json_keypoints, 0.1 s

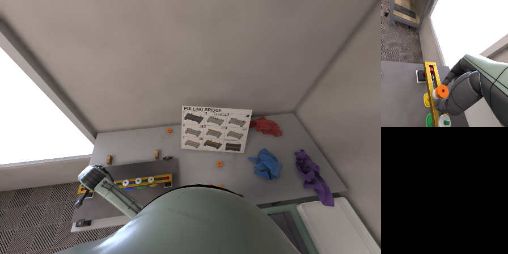R 268 523 134, 1 0 -100, 36 93 0, 22, tips 20 27 148, 20 85 150, 8 52 90, -14 48 79. Base. Head 10 53. Camera 103 13 948, 60 10 -80, 17 -98 0
{"arm": {"points": [266.9, 523.0, 253.9, 260.5, 503.2, 133.9, 275.4, 542.4, 133.9], "thumb": [19.9, 27.5, 148.4], "index": [20.1, 85.2, 150.1], "middle": [8.3, 52.0, 89.5], "ring": [-13.6, 48.3, 79.2]}, "base": [0.0, 0.0, 0.000], "head": [0.174, 0.921]}

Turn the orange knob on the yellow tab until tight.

{"arm": {"points": [268.4, 522.8, 253.8, 265.9, 502.1, 133.7, 270.6, 543.9, 133.8], "thumb": [20.2, 28.0, 148.4], "index": [20.9, 84.7, 149.8], "middle": [8.2, 52.1, 89.7], "ring": [-13.5, 48.1, 79.1]}, "base": [0.2, 0.0, 0.000], "head": [0.172, 0.921]}
